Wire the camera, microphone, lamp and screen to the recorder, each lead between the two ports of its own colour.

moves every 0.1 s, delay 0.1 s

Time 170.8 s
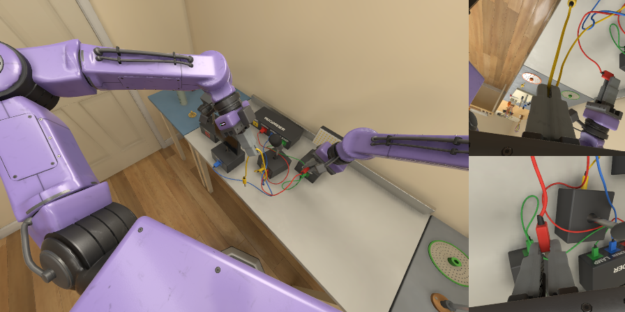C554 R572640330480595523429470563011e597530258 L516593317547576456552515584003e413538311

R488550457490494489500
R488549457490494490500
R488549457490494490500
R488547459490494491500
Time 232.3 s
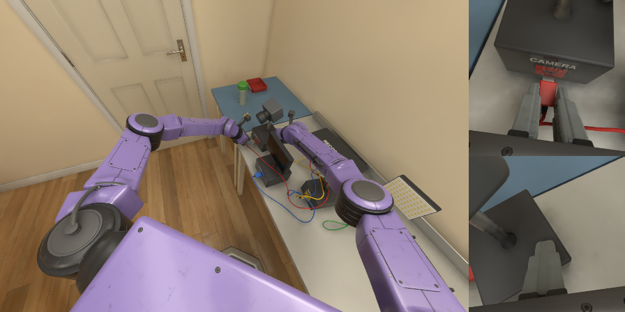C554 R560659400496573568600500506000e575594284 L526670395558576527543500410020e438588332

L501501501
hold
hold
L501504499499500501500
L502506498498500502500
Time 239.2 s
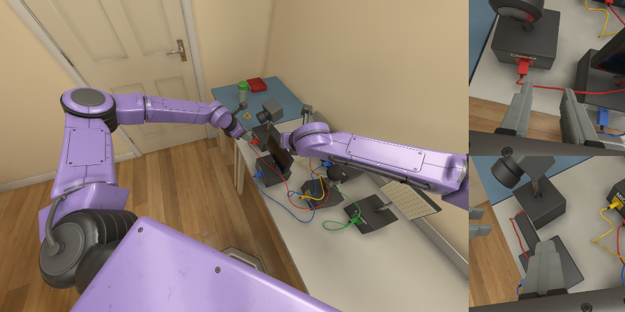C554 R549618350503574567600496500000e613559263 L518642376558578525540499408035e419565326

R483545467497505497500e488511515 L507526453
R493556479498505497500e489520516 L508526453500503499500
R502562489498505497500e491527515 L508526453
R505562494498504497500e489529515 L508526454500502499500
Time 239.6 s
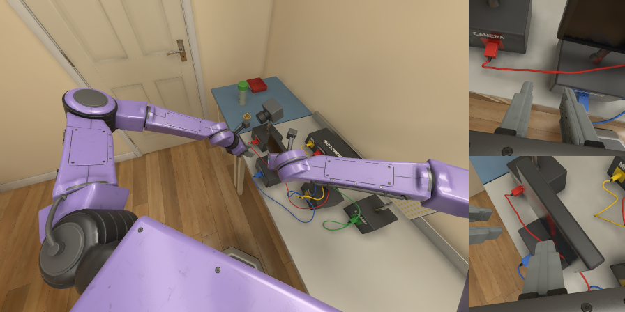C554 R544633340509575565600492494000e609561268 L521651360559577523537500407035e419566327

R505557496499503498500e491530512 L508523456501502500500
R503550497499502499500e493528509 L508522460501502500500
R502540498 L509522471
R501531499 L509521483
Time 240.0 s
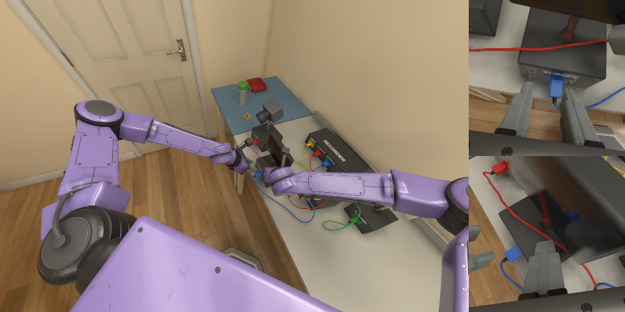C554 R545652339514576563599490491000e606571272 L523659346560577523535500406035e418573327

R501521499 L507515493
R500513500
R500506500
hold
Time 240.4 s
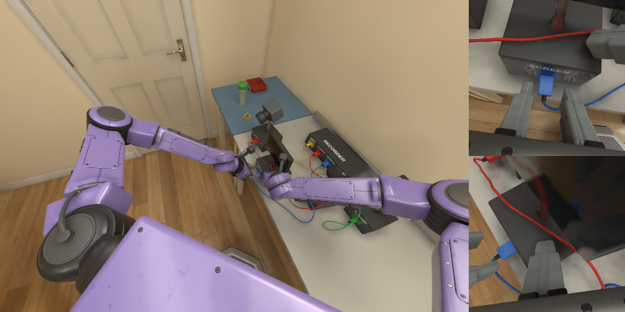C554 R545659338514576563599490491000e604576273 L526664343560577523535500406035e421579328

hold
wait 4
L499501501
hold
hold
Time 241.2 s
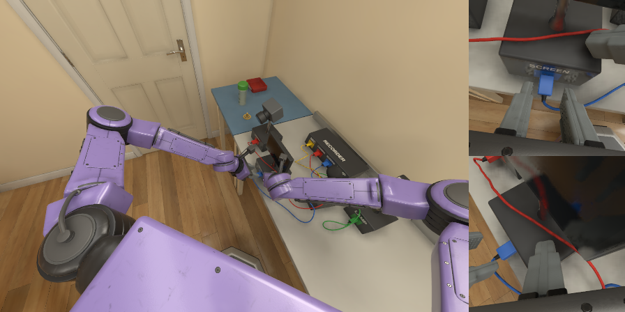C554 R545659339514576564599490491000e604576273 L525664343560577523535500406035e420579328

L500500500
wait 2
R500502499 L506511502
R500503499 L510522504
L512525504
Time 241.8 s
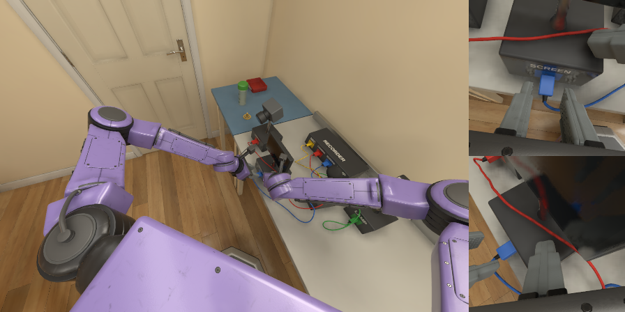C554 R546659339514576564599490491000e604576273 L527667344560577522535500406035e423581329

L509519504
L505510502
hold
hold
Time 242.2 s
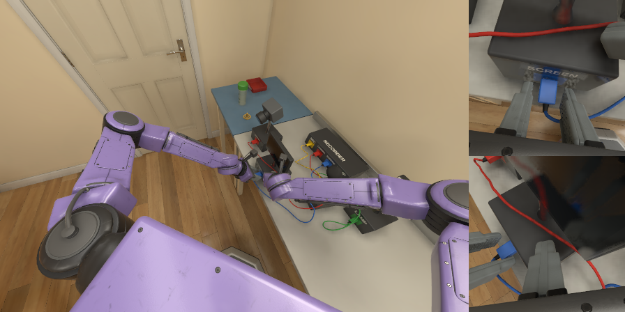C554 R545659339514576564599490491000e604576273 L529672345560577523535500406035e426584329

L500500500500500500465
hold
hold
hold
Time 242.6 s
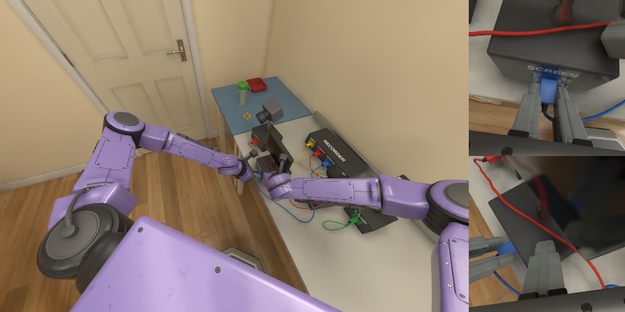C554 R545659339514576564599490491000e604576273 L529672345560577523535500406020e426584329

hold
L499500500
L498500499
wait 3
L500500500
L503500501
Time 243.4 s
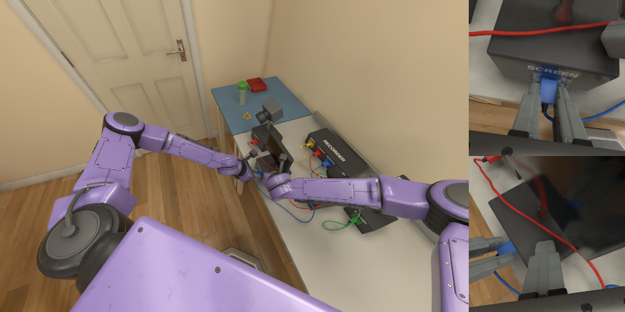C554 R545659339514576564599490491000e604576273 L529672345560577523535500406020e425584329

R499505499 L506500502
R499507499 L508500503
R498508499 L510500504
R498510499 L512500505
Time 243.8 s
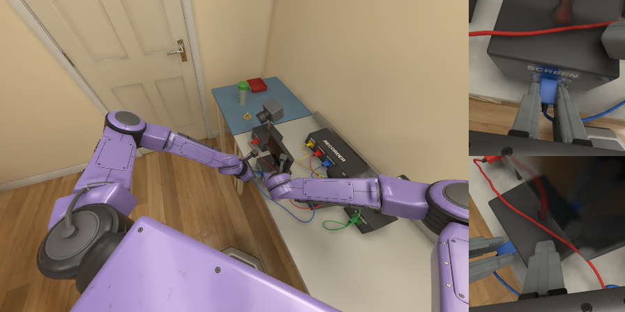C554 R546659339515575564599489490000e605576274 L530672345559578523536500407020e428584331

L513500505
L514500505
hold
hold
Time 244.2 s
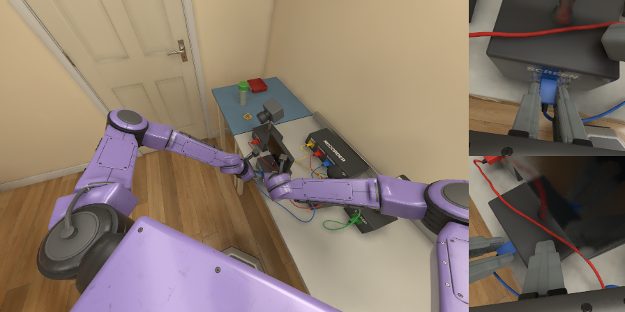C554 R547659340515574565599488490000e605576275 L531672346558578522536500407020e430583331

L515500505501501497500
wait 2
R498507499 L507500503
R498503499e500501500 L501500500501501497513
R498500499e501500500 L500500500
R498498499e501500499 L496502499
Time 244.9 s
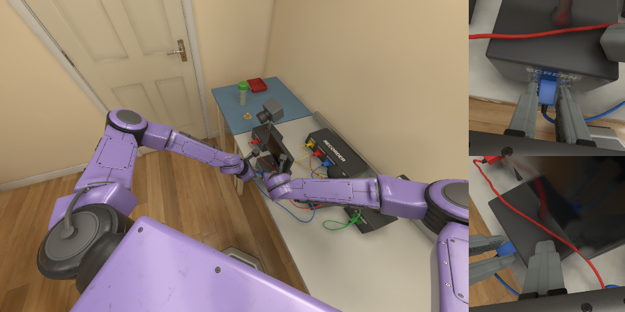C554 R545659339514575564599490490000e604576273 L530672345559577523535501406033e427584330

R499497499
R498497499 L497499499
hold
hold
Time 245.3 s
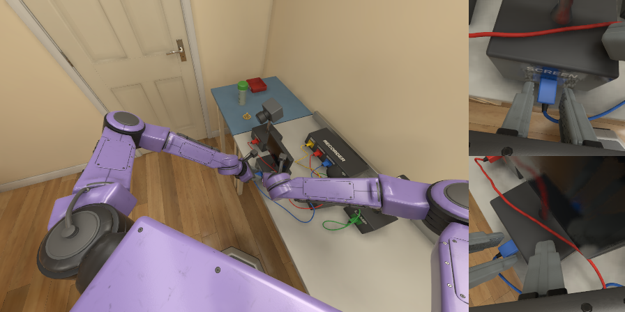C554 R545659338514576563599490491000e604576273 L529672345560577523535500406033e426584329

hold
R501500500 L501500500
R500497499 L500498500
R500488496 L497491498
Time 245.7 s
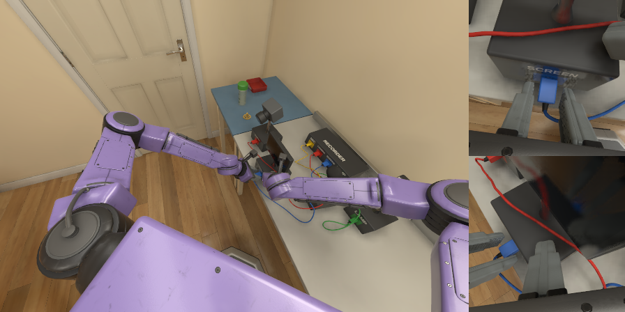C554 R545659338514576563599490491000e604576273 L529672345560577523535500406033e426584329

R499475493 L493481497
R498460489e508476492 L488468495
R497448486e510472489 L484459495
R496441483e509468487 L480453497
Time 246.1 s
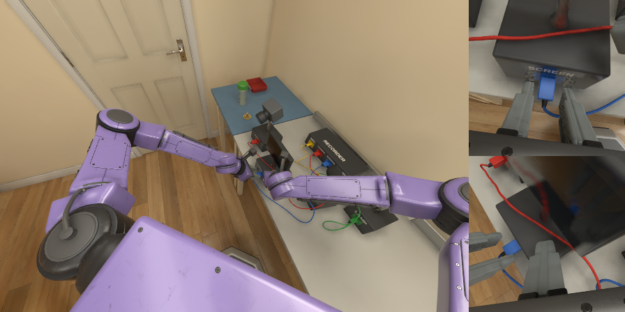C554 R544652336513576563599490491000e605571272 L527667344560577523535500406033e422580328

R497436483500500500540e507463485 L476451501499500500537
R497435483500500500540e506461483 L473451507
R497435483500500500540e505461481 L471452510
R496437483500500499540e504464481 L471454512500500500500
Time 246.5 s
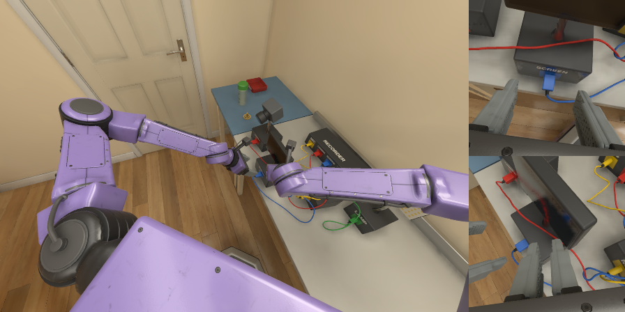C554 R543628330513576564599490491040e609556265 L518649344560577522535500406070e410567322

R496440484e502466481 L473458511
R497448486e501471482 L477463510
R498457489e501477485 L481470508
R499473493 L488481505
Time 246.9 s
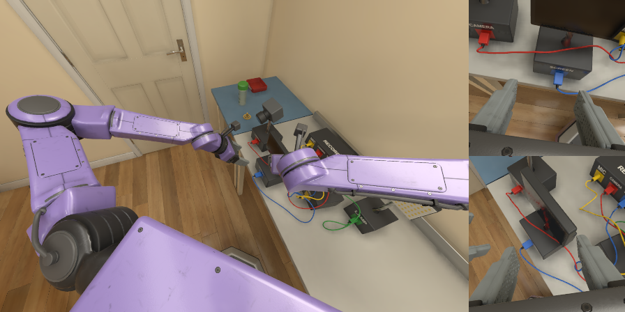C554 R542610325514576564599490491070e610548260 L510636348560577523535500406070e402563315

hold
R500497499
L500500501
hold
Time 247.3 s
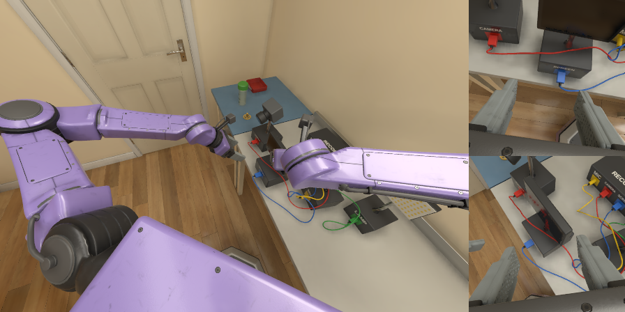C554 R542604323514576564599490491070e611544258 L507631349560577522535500406070e398563312

R500500500
hold
hold
hold
